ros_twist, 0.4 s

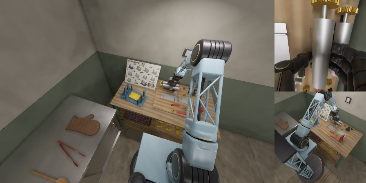R 844 61 932, 30 1 -95, 95 -1 30, 41, tips 0 -30 175, 30 34 178, 0 34 178, -30 34 178. Base. Head 17 52. Camera 14 249 1775, 59 17 -79, 29 -96 1

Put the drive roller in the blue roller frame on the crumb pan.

twist: {linear: {x: -0.044, y: 0.070, z: 0.201}, angular: {x: -0.01, y: 0.08, z: -0.06}}
gripper: {position: 0.027}
thumb: {thumb_x: 0.000, thumb_y: 0.000, thumb_z: 0.000}
index: {index_x: 0.000, index_y: 0.000, index_z: 0.000}
middle: {middle_x: 0.000, middle_y: 0.001, middle_z: 0.002}
ring: {ring_x: 0.000, ring_y: 0.000, ring_z: 0.000}
cmd_vel: {linear: {x: 0.000, y: 0.000}, angular: {z: 0.000}}
head: {pan: 0.00, tilt: 0.00}
